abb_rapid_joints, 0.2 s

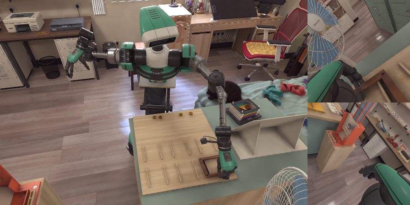R joints 131 102 -70 127 -100 115 -126, 327 -449 309, 0 0 -100, 76 -65 0, 96, tips 15 -12 123, 21 106 124, 4 106 125, -13 107 122, -28 104 102. L joints 103 33 -110 42 88 -45 30, 754 362 29, 0 0 -100, -97 -25 0, 10, tips 15 -34 124, 23 -59 125, 6 -59 125, -10 -40 61, -21 -40 55. Torso joints 190. Base. Camera 1264 68 925, -75 -6 -66, -8 100 0
T_ROB_R: MoveAbsJ [131.3,101.6,-70.3,127.5,-99.9,115.3,-126.0], vmax, fine, tool0;
T_ROB_R: g_MoveTo 96.0;
T_ROB_R: Set_thumb [15.0,-12.1,123.1];
T_ROB_R: Set_index [21.1,105.7,124.2];
T_ROB_R: Set_middle [4.0,106.3,125.3];
T_ROB_R: Set_ring [-12.5,106.7,121.6];
T_ROB_R: Set_little [-28.1,104.4,102.2];
T_ROB_L: MoveAbsJ [102.7,33.4,-109.9,41.6,87.5,-44.5,29.7], vmax, fine, tool0;
T_ROB_L: g_MoveTo 9.8;
T_ROB_L: Set_thumb [14.9,-34.4,124.0];
T_ROB_L: Set_index [23.3,-59.4,125.4];
T_ROB_L: Set_middle [6.4,-59.1,125.0];
T_ROB_L: Set_ring [-9.7,-39.8,60.8];
T_ROB_L: Set_little [-21.1,-40.1,54.8];
Set_torso [190.3];
Set_base [0.0,0.0,0.0];

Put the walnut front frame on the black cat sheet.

T_ROB_R: Set_thumb [14.9,-12.0,123.1];
T_ROB_R: Set_middle [3.9,106.3,125.3];
T_ROB_L: MoveAbsJ [103.3,33.9,-110.1,42.8,87.2,-44.8,30.3], vmax, fine, tool0;
T_ROB_L: g_MoveTo 0.0;
T_ROB_L: Set_thumb [15.8,-44.9,120.9];
T_ROB_L: Set_index [22.5,-54.9,123.9];
T_ROB_L: Set_middle [6.1,-54.0,122.9];
T_ROB_L: Set_ring [-9.7,-40.3,58.0];
T_ROB_L: Set_little [-20.9,-40.3,53.5];
